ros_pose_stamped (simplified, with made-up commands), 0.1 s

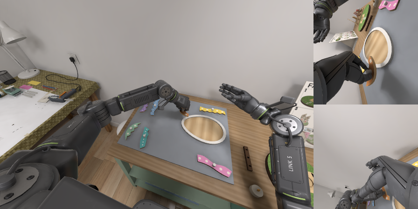R 568 -103 272, 1 99 14, 98 2 -20, 81, tips 13 -10 103, 18 89 104, 3 90 105, -11 90 102, -24 88 86. L 600 42 78, 43 -5 -90, 2 100 -5, 2, tips 13 -30 104, 13 -52 105, 5 -37 60, -9 -34 54, -18 -33 48. Base. Camera 131 28 562, 66 24 -71, 34 -94 0
right_pose: {position: {x: 0.5677, y: -0.1031, z: 0.2719}, orientation: {x: -0.510, y: -0.413, z: -0.481, w: 0.581}}
right_gripper: {position: 0.0806}
right_thumb: {thumb_x: 0.0125, thumb_y: -0.0104, thumb_z: 0.1033}
right_index: {index_x: 0.0178, index_y: 0.0890, index_z: 0.1043}
right_middle: {middle_x: 0.0033, middle_y: 0.0896, middle_z: 0.1053}
right_ring: {ring_x: -0.0106, ring_y: 0.0899, ring_z: 0.1022}
right_little: {little_x: -0.0236, little_y: 0.0878, little_z: 0.0858}
left_pose: {position: {x: 0.5997, y: 0.0417, z: 0.0781}, orientation: {x: 0.005, y: 0.976, z: -0.024, w: 0.218}}
left_gripper: {position: 0.0019}
left_thumb: {thumb_x: 0.0127, thumb_y: -0.0299, thumb_z: 0.1043}
left_index: {index_x: 0.0129, index_y: -0.0520, index_z: 0.1052}
left_middle: {middle_x: 0.0053, middle_y: -0.0367, middle_z: 0.0599}
left_ring: {ring_x: -0.0085, ring_y: -0.0339, ring_z: 0.0536}
left_little: {little_x: -0.0181, little_y: -0.0330, little_z: 0.0484}
base: {forward: 0.0000, left: 0.0000, turn_left: 0.000}

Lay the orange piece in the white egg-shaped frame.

right_pose: {position: {x: 0.5676, y: -0.1033, z: 0.2719}, orientation: {x: -0.510, y: -0.413, z: -0.481, w: 0.581}}
left_pose: {position: {x: 0.5812, y: 0.0223, z: 0.0743}, orientation: {x: 0.145, y: 0.965, z: -0.055, w: 0.212}}
left_gripper: {position: 0.0004}
left_thumb: {thumb_x: 0.0127, thumb_y: -0.0314, thumb_z: 0.1035}
left_index: {index_x: 0.0127, index_y: -0.0510, index_z: 0.1043}
left_middle: {middle_x: 0.0052, middle_y: -0.0367, middle_z: 0.0598}
left_ring: {ring_x: -0.0086, ring_y: -0.0342, ring_z: 0.0538}
left_little: {little_x: -0.0178, little_y: -0.0329, little_z: 0.0484}
base: {forward: -0.0002, left: -0.0002, turn_left: 0.000}
